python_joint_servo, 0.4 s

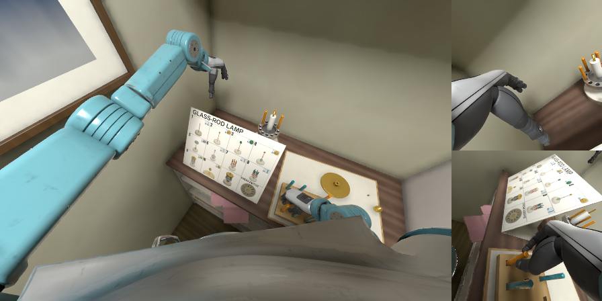R joints -41 13 12 132 33 -56 -26, 223 -267 101, 0 0 -100, 93 37 0, 8, tips 15 30 124, 15 63 126, 6 44 74. L joints 76 -7 -48 40 47 -57 0, 656 -57 355, 10 -11 -99, -80 58 -15, 96, tips 15 12 123, 21 -106 124, 4 -106 125. Torso joints 455. Base. Camera 99 -10 701, 57 -8 -82, -14 -99 0
right.servo_j([-0.718, 0.222, 0.203, 2.307, 0.573, -0.982, -0.461])
right.gripper.move(0.008)
right.move_thumb(0.015, 0.030, 0.124)
right.move_index(0.015, 0.063, 0.126)
right.move_middle(0.006, 0.044, 0.074)
left.servo_j([1.328, -0.128, -0.830, 0.692, 0.814, -0.995, -0.008])
left.gripper.move(0.096)
left.move_thumb(0.015, 0.012, 0.123)
left.move_index(0.021, -0.106, 0.124)
left.move_middle(0.004, -0.106, 0.125)
torso.move(0.455)
base.move(0.000, 0.000, 0.000)

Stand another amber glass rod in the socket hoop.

right.servo_j([-0.713, 0.260, 0.195, 2.291, 0.612, -0.975, -0.491])
right.gripper.move(0.000)
right.move_thumb(0.015, 0.035, 0.123)
right.move_index(0.016, 0.056, 0.125)
left.servo_j([1.328, -0.128, -0.830, 0.691, 0.814, -0.995, -0.008])
